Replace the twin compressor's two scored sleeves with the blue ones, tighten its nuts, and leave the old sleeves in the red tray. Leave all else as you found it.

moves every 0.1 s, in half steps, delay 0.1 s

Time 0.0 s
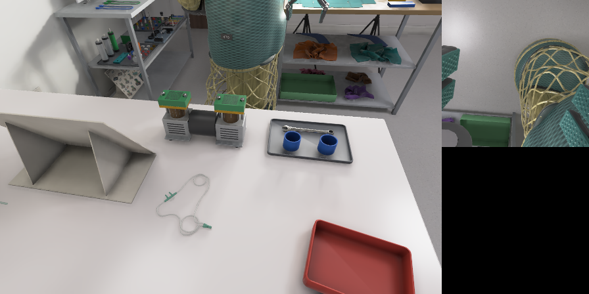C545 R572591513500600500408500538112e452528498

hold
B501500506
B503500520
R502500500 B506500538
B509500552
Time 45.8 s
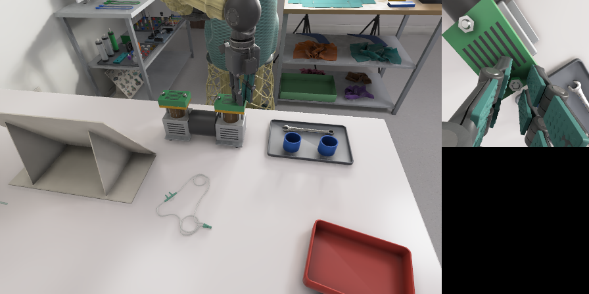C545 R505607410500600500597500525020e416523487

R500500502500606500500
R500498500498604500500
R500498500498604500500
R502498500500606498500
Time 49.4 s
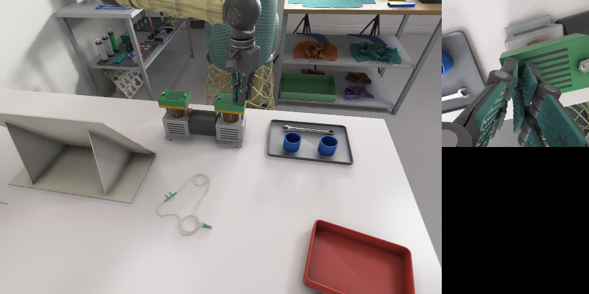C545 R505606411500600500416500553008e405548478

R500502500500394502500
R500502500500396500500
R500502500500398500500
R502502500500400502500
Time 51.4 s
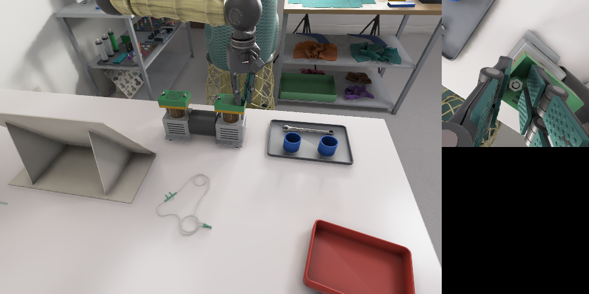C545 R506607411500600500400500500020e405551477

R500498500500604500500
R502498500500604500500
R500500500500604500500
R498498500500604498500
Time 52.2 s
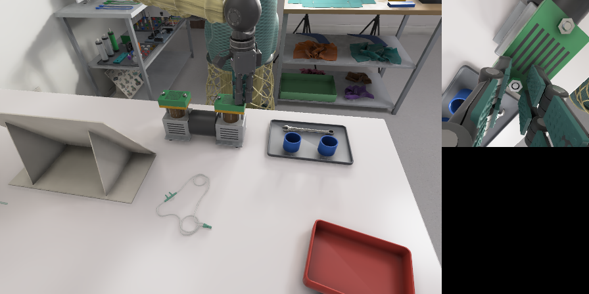C545 R505607411500600500502500600020e409537482

R500498500500604500500
R500498500498604500500
R500498502498606500500
R500498500500606498500
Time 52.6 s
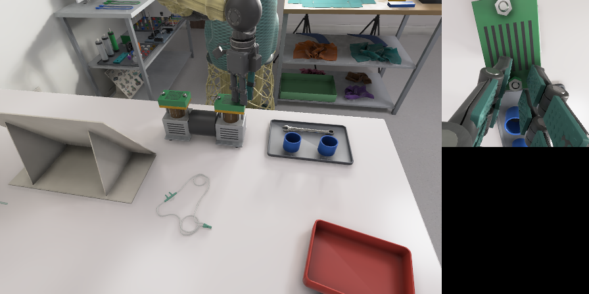C545 R505607410500600500574500568020e412529485

R500498500500606498500
R500500500500606500500
R502498500500604500500
R502498500500604500500
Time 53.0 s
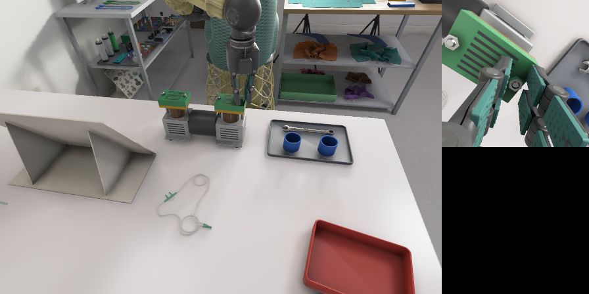C545 R505607411500600500600500494020e418521488

R500498500500606500500
R500498500498606500500
R500498500498604500500
R500498500500600498500
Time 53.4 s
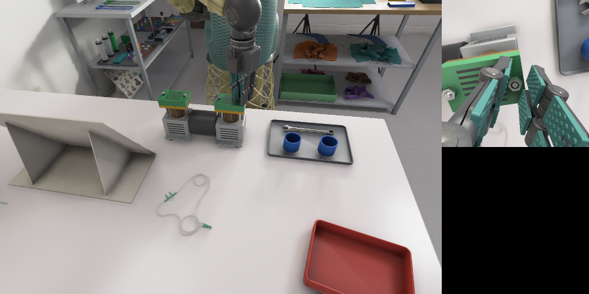C545 R505607410500600500564500423020e425511493

R500498500500564498500
R500500500500524500500
hold
hold
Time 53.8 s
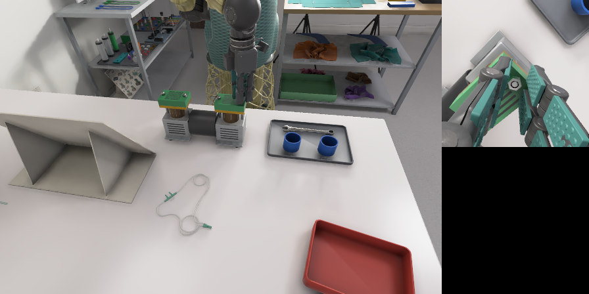C545 R505607411500600500530500405020e429508495

R500500500500500500480
hold
hold
hold
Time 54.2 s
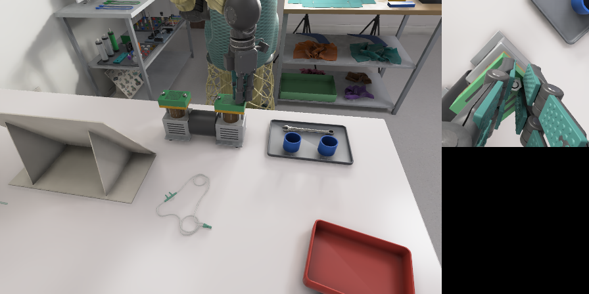C545 R505607411500600500530500405008e429508495

R500498500500494500500
R500498500500458500500
R500500500500418502500
R500500500500400500500
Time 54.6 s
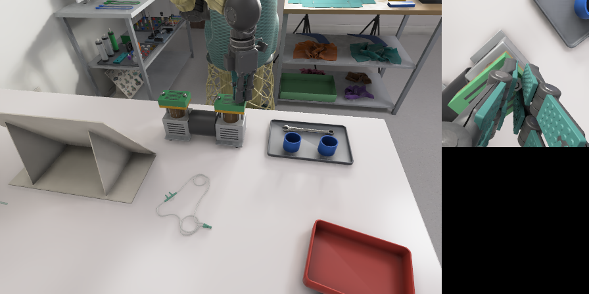C545 R505607411500600500550500414008e425512493

R500500500500396500500
R500500500500394500500
R500500500500394500500
R500500500500394500500
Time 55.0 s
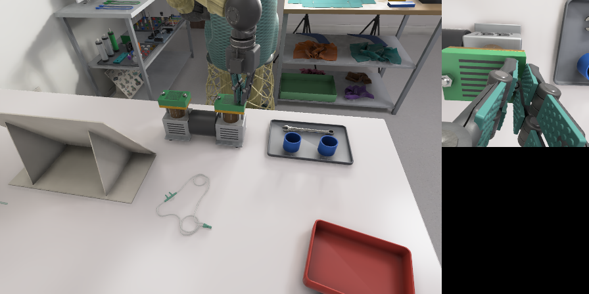C545 R505607411500600500597500476008e417521488

R500500500500396500500
R500500500500396500500
R500500500500394500500
R500500500500394500500
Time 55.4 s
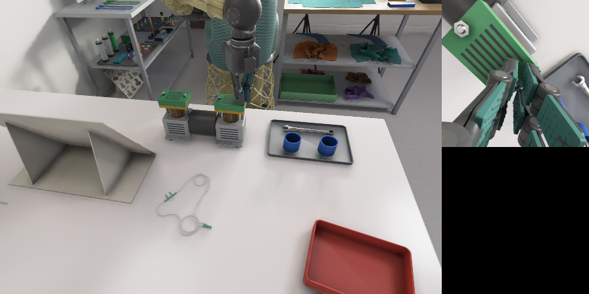C545 R505606411500600500585500553008e411530484

R500500500500394500500
R500500500500396500500
R500500500500396502500
R500500500500394502500
